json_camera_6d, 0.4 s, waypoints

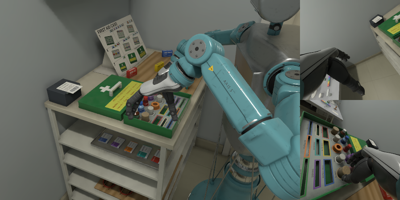R 73 -60 1200, -4 84 54, -93 17 -33, 41, tips 14 21 125, 23 76 126, 3 77 126. L 9 41 642, -4 83 55, 99 10 -7, 96, tips 15 12 123, 21 -106 124, 4 -106 125. Base. Camera 680, 4 -83 -55
{"right": {"position": [0.073, -0.060, 1.200], "rotation": [0.365, 0.517, -0.775, -0.930, 0.167, -0.326], "gripper": 0.041, "thumb": [0.014, 0.021, 0.125], "index": [0.023, 0.076, 0.126], "middle": [0.003, 0.077, 0.126]}, "left": {"position": [0.009, 0.041, 0.642], "rotation": [0.112, -0.544, 0.831, 0.993, 0.097, -0.070], "gripper": 0.096, "thumb": [0.015, 0.012, 0.123], "index": [0.021, -0.106, 0.124], "middle": [0.004, -0.106, 0.125]}, "base": [0.000, 0.000, 0.000]}

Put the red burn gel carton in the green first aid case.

{"right": {"position": [0.042, -0.104, 1.220], "rotation": [0.225, 0.536, -0.813, -0.973, 0.088, -0.212], "gripper": 0.043, "thumb": [0.015, 0.018, 0.124], "index": [0.022, 0.076, 0.126], "middle": [0.004, 0.075, 0.125]}, "left": {"position": [0.008, 0.041, 0.642], "rotation": [0.112, -0.544, 0.831, 0.993, 0.097, -0.070], "gripper": 0.096, "thumb": [0.015, 0.012, 0.123], "index": [0.021, -0.106, 0.124], "middle": [0.004, -0.106, 0.125]}, "base": [0.000, 0.000, 0.000]}
